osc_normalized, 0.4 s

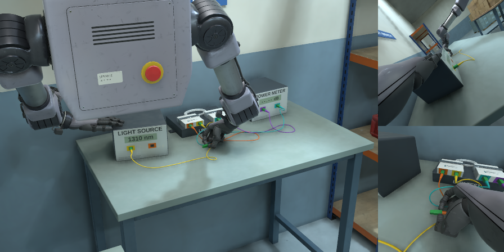R 526 -396 -2, -9 49 -87, 100 2 -9, 2, tips 16 34 108, 22 58 110, 5 44 74, -11 40 66, -27 38 60. L 571 9 76, 3 -41 -91, -2 91 -41, 29, tips 56 -104 74, 30 -143 97, 5 -153 102, -20 -144 97, -44 -122 85. Base. Camera -971 153 789, 87 -28 -40, -32 -95 -3

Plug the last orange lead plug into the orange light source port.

[0.000, 0.000, 0.000, 0.000, 0.000, 0.000, 1.00, 0.000, 0.022, -0.012, -0.006, -0.030, -0.015, 0.000, 0.000, 0.000, 0.000, -0.004, -0.009, 0.001, 0.000, -0.007, 0.000, 0.000, 0.000, 0.000, 0.000, 0.000, 0.70, 0.000, 0.000, 0.000, 0.000, 0.000, 0.000, 0.000, 0.000, 0.000, 0.000, 0.000, 0.000, 0.000, 0.000, 0.000, 0.000, 0.000, 0.000]
